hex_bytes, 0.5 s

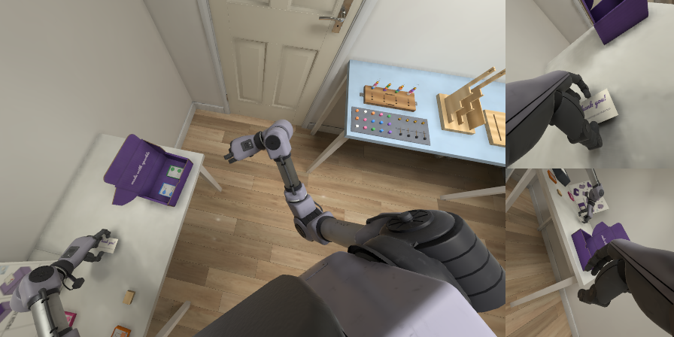R -65 640 263, -36 91 20, -86 -24 -44, 38, tips 16 20 124, 23 73 125, 5 73 125, -11 40 66, -27 38 59. L -615 768 -79, 0 100 2, -3 2 -100, 31, tips 15 -16 110, 24 -78 110, 5 -45 64, -12 -42 58, -27 -39 53. Base. Camera 1583, 0 95 32, 100 0 0

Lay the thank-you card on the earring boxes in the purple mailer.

8008008008008008009B7800800800800800800800800800800800800800800800B736FE6487F7827863D58800800800800800800800800800800800800800800800800800800
